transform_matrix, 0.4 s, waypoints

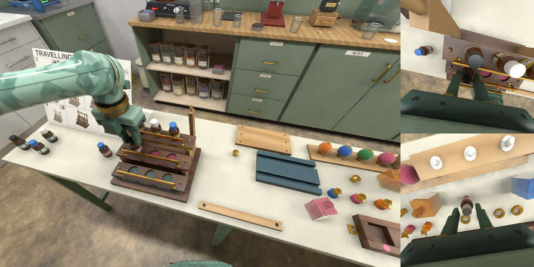R 344 -716 67, -2 0 -100, -22 -97 0, 37. L 461 202 147, 0 1 -100, -23 -97 -1, 28. Base. Head 0 50. Camera 172 0 519, 64 0 -77, 0 -100 0
right matrix: 0.974 -0.224 -0.017 0.344 -0.224 -0.975 0.002 -0.716 -0.017 0.002 -1.000 0.067; gripper: 0.037
left matrix: 0.974 -0.228 -0.002 0.461 -0.228 -0.974 0.012 0.202 -0.005 -0.011 -1.000 0.147; gripper: 0.028
base: 0.000 0.000 0.000
head: 0.000 0.871

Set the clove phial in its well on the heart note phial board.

right matrix: 0.974 -0.224 -0.018 0.344 -0.224 -0.975 0.002 -0.715 -0.018 0.002 -1.000 0.066; gripper: 0.000
left matrix: 0.974 -0.228 -0.001 0.465 -0.228 -0.974 0.012 0.217 -0.004 -0.011 -1.000 0.173; gripper: 0.042
